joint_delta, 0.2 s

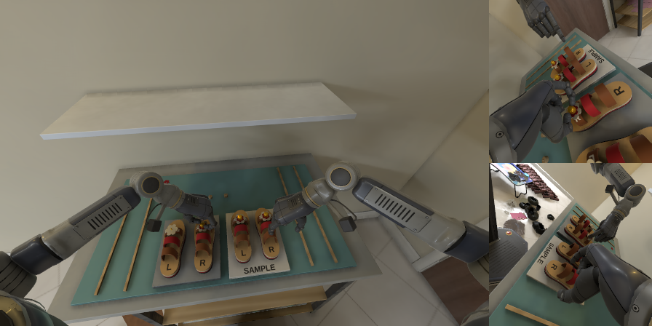R joints 51 71 -90 99 101 -71 -56, 400 -100 138, 0 0 -100, -17 99 0, 43, tips 15 7 125, 15 87 125, 7 43 74, -10 40 66, -22 39 59. L joints 63 63 -93 96 91 -65 -52, 432 159 88, 0 0 -100, -18 98 0, 0, tips 8 -36 105, 28 -58 108, 6 -43 73, -9 -40 65, -21 -39 59. Torso joints 602. Base. Camera 116 4 668, 73 4 -68, 5 -100 0

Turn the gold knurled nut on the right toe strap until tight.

R500500500501500500500499t500499500m500500500r500500500l500500500 L500500500500500500499505t503503500i497495500m500500500r500500500l500500500 B500500500
